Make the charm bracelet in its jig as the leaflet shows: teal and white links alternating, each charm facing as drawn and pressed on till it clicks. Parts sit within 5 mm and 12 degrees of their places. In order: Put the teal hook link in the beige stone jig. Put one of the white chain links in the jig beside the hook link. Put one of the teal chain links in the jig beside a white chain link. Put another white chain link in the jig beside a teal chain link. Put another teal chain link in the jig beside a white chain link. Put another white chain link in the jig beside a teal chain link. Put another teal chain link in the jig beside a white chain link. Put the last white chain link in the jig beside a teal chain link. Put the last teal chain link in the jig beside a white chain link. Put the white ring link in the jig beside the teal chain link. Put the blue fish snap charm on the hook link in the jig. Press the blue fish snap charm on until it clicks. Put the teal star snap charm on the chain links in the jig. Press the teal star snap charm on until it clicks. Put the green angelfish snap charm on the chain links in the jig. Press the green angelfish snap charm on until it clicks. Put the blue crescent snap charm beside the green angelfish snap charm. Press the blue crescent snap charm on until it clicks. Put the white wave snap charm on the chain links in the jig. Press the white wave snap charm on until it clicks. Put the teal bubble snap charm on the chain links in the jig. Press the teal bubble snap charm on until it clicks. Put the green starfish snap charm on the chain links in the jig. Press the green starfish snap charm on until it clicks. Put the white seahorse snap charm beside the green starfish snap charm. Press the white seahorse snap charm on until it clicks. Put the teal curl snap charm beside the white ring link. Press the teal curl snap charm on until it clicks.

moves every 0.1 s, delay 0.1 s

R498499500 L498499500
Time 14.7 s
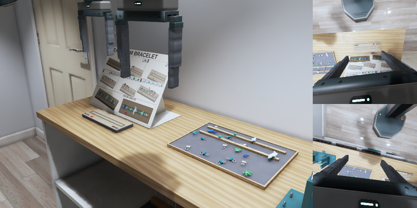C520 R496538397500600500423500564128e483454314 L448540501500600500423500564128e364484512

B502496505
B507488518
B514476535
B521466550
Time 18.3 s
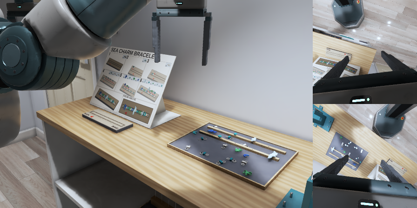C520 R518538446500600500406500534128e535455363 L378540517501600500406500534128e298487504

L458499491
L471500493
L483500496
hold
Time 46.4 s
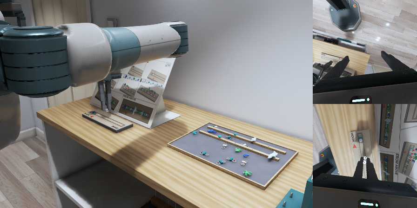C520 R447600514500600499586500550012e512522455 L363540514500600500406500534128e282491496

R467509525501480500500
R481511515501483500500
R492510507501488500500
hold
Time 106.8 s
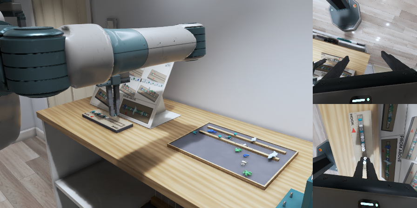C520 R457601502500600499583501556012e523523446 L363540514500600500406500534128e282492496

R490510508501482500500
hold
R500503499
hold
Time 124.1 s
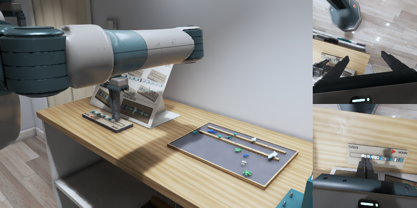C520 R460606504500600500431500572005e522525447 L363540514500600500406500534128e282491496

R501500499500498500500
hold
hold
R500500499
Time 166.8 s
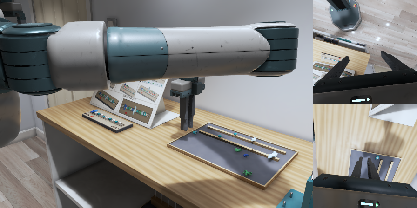C520 R529599464499600500567500575020e556519385 L363539514500600500406500534128e282491496

R565503492500494499500
R565504495500494499500
R564505502500494499500
R561506508500494499500
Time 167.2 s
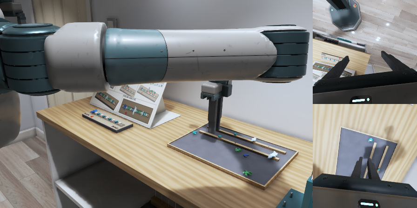C520 R552601461499600500561500579020e556520377 L363539514500600500406500534128e282491496

R550508515500494499500
R538509517500494499500e497501527
R523507516500495499500
R513504511500496499500
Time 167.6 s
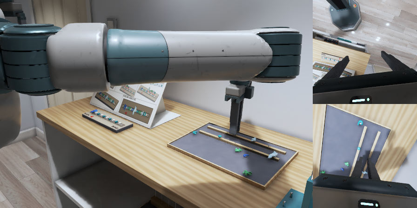C520 R570604466499600500555501583020e556521382 L363539514500600500406500534128e282491496

R505501506
R502500502
hold
hold
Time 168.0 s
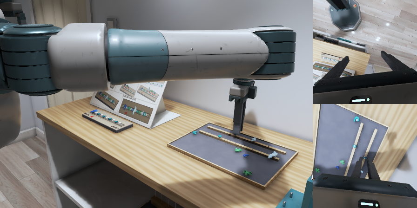C520 R572605468499600500553501585020e555521386 L363539514500600500406500534128e282491496

hold
hold
hold
R497499500
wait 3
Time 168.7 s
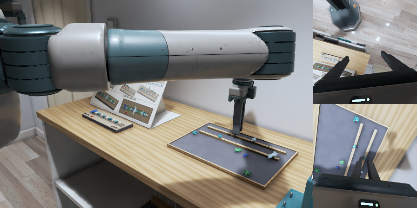C520 R572605468500600500553501585020e555521386 L363539514500600500406500534128e282491496

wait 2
R499499499
R499501499
R499503499
R499505499
R499504499
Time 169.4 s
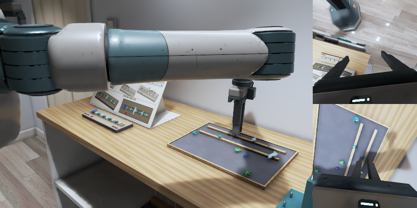C520 R572606468500600500553501585020e555521386 L363539514500600500406500534128e282491496

R499503499
hold
hold
hold
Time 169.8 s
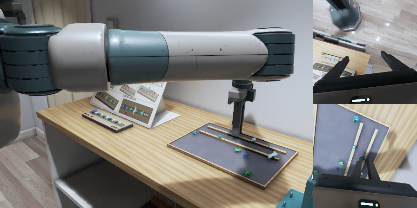C520 R571607468500600499553501585020e555522386 L363539514500600500406500534128e282491496

R499499499501499500480
hold
hold
hold
hold
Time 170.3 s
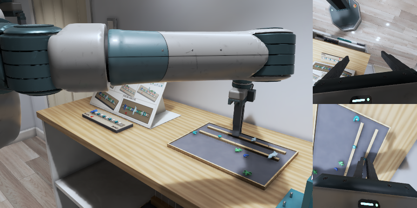C520 R571607468500600500552500585012e555522386 L363539514500600500406500534128e282491496

hold
R499490499
R497482498
R486477492
R472478485
R455482485
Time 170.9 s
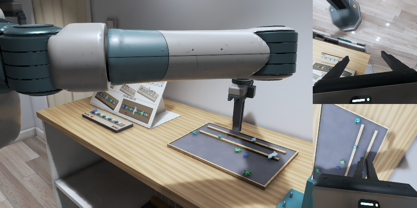C520 R570603467500600500552500585012e556521384 L363539514500600500406500534128e282491496

R443486491
R436491499
R432494505
R432496510e496497524
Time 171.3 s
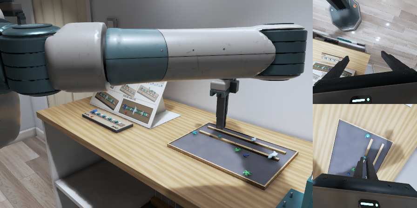C520 R553598464500600501552499585012e556519379 L363539514500600500406500534128e282491496

R432497512e495497531
R433497514e493496536
R433498516e491498541
R434498518e489500544
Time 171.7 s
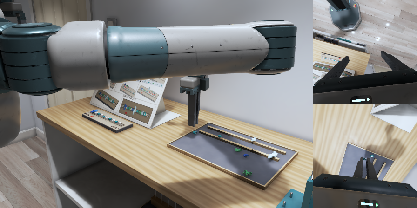C520 R530597469500600500552500585012e555518388 L363539514500600500406500534128e282491496

R435498519e486501548
R435499520e483499550
R435499521
R435500522
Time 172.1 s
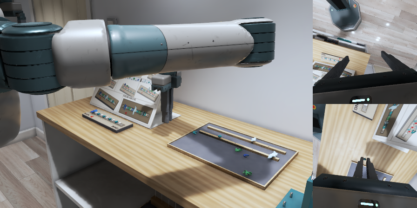C520 R507597476500600500552500585012e551518403 L363539514500600500406500534128e282490496

R436499523
R437500524500500500500
R437500525
R438500526e461501555
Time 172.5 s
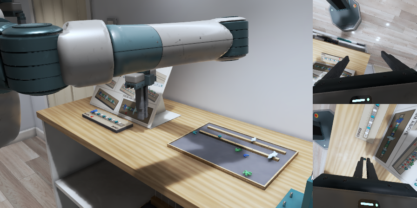C520 R485597484500600500552500585012e542518422 L363539514500600500406500534128e282491496

R438500527e459500552
R439500528e457501550
R440501530e455504547
R441502532e452505545
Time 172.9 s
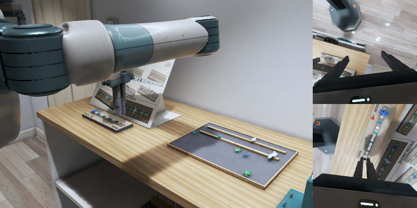C520 R464597494501600499552500585012e528518441 L363540514500600500406500534128e282491496

R443503535e449506542
R448504539e447506539
R455506542
R472509540
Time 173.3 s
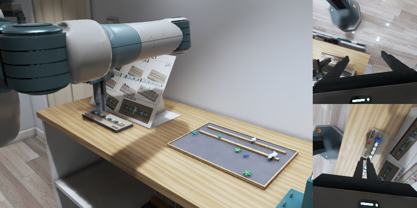C520 R444598506501600499552500585012e511520456 L363540514500600500406500534128e282491496

R489511534
R503510524
R508507514
R506503506
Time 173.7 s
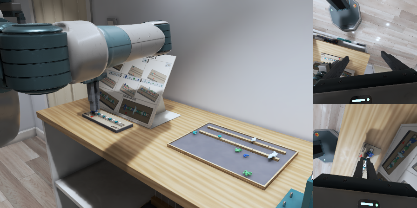C520 R437602519500600499552500585012e500522463 L362540514500600500406500534128e282490496

hold
hold
hold
hold
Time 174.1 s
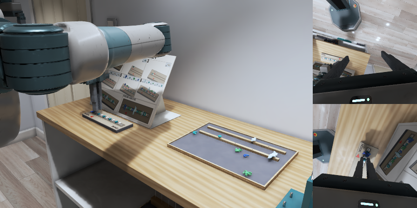C520 R438603521500600500552500585012e499523463 L363539514500600500406500534128e282491496

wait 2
R501499498
R502499498
R503499498
hold
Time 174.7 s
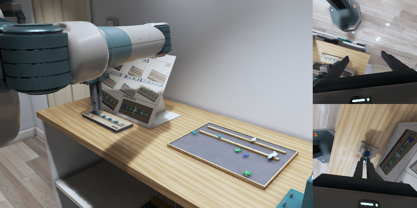C520 R439603521500600500552500585012e500523463 L363540514500600500406500534128e282491496

hold
hold
R500501499
R501503498
R501505498
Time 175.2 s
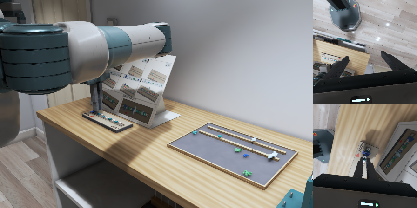C520 R439603521500600500552500585012e500523463 L363540514500600500406500534128e282491496

R501505498
R500505499
R500504499
hold
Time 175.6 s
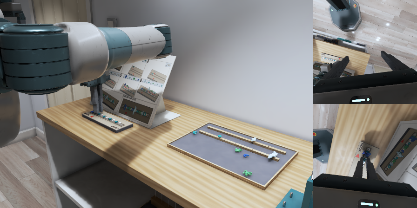C520 R439605521500600500552500585012e500524463 L363540514500600500406500534128e282491496

hold
hold
R500500499500500500510
R500500499500500500508
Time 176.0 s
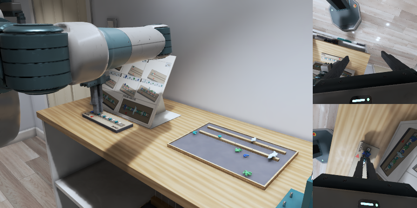C520 R439606521500600500552500585012e500525463 L363540514500600500406500534128e282491496

hold
hold
R501496498
R501492498
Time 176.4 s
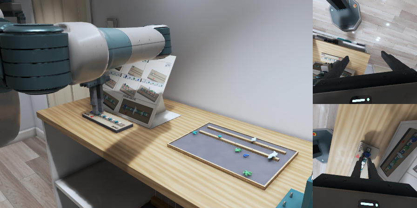C520 R439606521500600500552500585020e500525463 L363540514500600500406500534128e282491496

R501491499
hold
hold
hold
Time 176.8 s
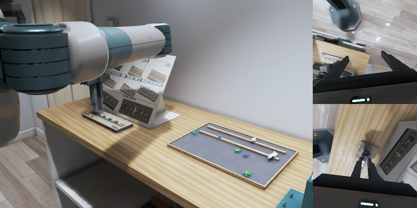C520 R439604521500600500552500585020e500524463 L363540514500600500406500534128e282491496

R500499498500500500480
hold
R501500498
R501500499
R501501499
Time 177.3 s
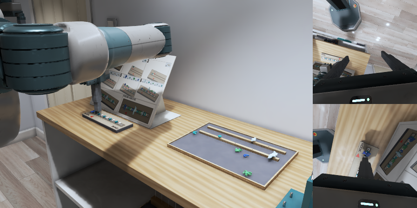C520 R439604521500600500552500585000e500524463 L363540514500600500406500534128e282491496

R500504499
R500508499
R500512498
R501516498
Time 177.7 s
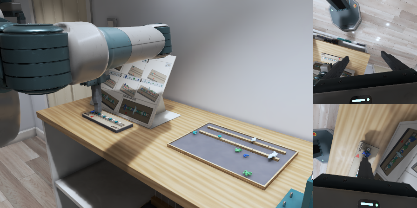C520 R439605521500600500552500585000e500524463 L363539514500600500406500534128e282490496

R501516498
R501514498
R501505498
R501497498
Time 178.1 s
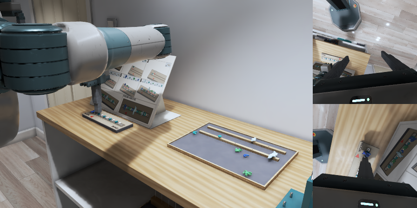C520 R439605521500600501552499585000e500525463 L363539514500600500406500534128e282491496

R501495498
hold
R500495498
hold
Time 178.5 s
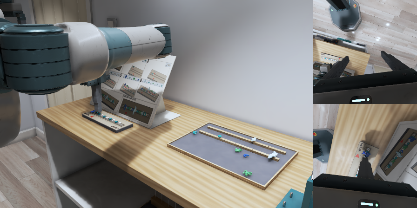C520 R439605521500600500552500585000e500524463 L363540515500600500406500534128e282491496

hold
hold
R499494492500496500528
R499488484500491500500
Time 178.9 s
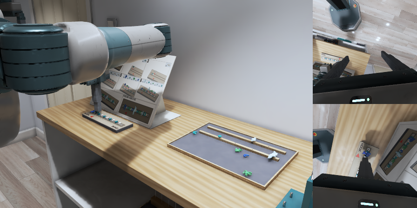C520 R439604521500600500552500585000e500524463 L363539514500600500406500534128e282491496

R509485472500486500500
R523486463500482500500
R538490458500480501500
R548493455500479501500
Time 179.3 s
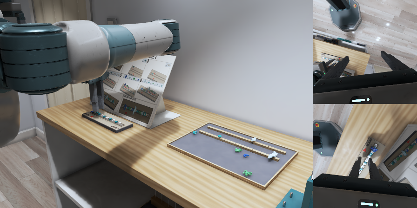C520 R443600511501600500537499593028e506521459 L362540514500600500406500534128e282490496

R554496455499479500500e552496459
R557497456499479500500e550496455
R558498457499479500500e547496452
R558499458499479500500e546498449
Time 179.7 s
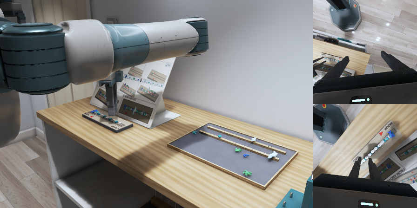C520 R461598496500600501512499599028e524519445 L363539514500600500406500534128e282490496

R559500459499479500500e542498446
R559499460499479500500
R560500461500479499500
R560500462500479499500
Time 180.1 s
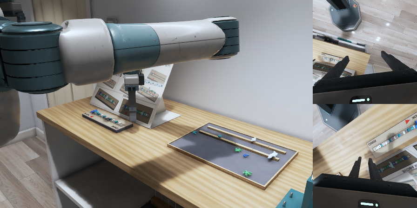C520 R481598482500600500486500599028e540518426 L363540514500600500406500534128e282490496

R560500462500479499500
R560500462499479500500
R560501463499479500500e520499440 Le502501501
R561501464499478500500e516500442
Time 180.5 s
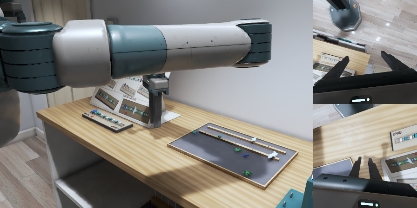C520 R502598469500600501462499592028e551519403 L363539514500600500406500534128e282490496

R561501465500478499500e513500441
R561501466500479499500e510501443
R562501466500479499500e506501447
R562501467499479499500
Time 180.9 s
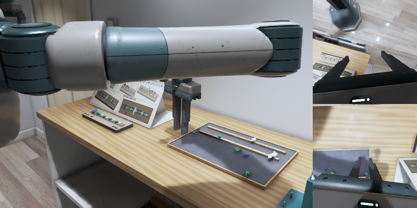C520 R524599457499600501440499580028e556519382 L363539514500600500406500534128e282490496

R563502468500479499500
R563503470500479499500
R563504473500478499500
R562505477500478499500
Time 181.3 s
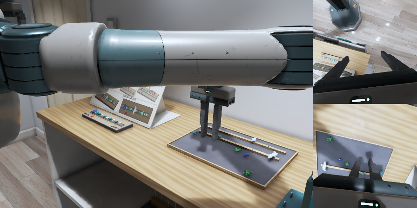C520 R546600447499600500422499562028e557520364 L363539514500600500406500534128e282491496

R554508485500478499500
R543510493500480499500
R528510500500483499500
R516507504500487499500
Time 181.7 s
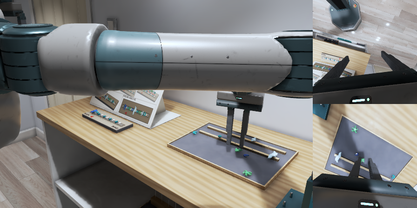C520 R564603442499600500409499540028e556521358 L363539514500600500406500534128e282491496

R506504503
hold
hold
R499499500
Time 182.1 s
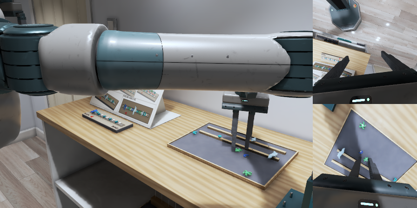C520 R567605443500600500405500532028e556521359 L363539514500600500406500534128e282491496

hold
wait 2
R498501500
R498502500
R498504499
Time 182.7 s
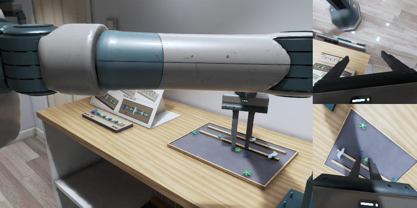C520 R567606443500600500405500532028e556521359 L363539514500600500406500534128e282491496

R499505499
R499506499e501498504
R499506500
R499504500
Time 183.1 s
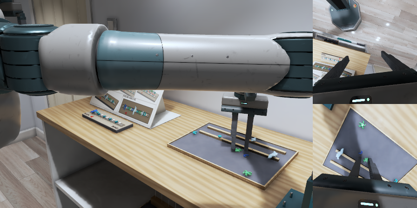C520 R567608443500600500405500532028e556522360 L363539514500600500406500534128e282491496

R499503499
hold
hold
hold
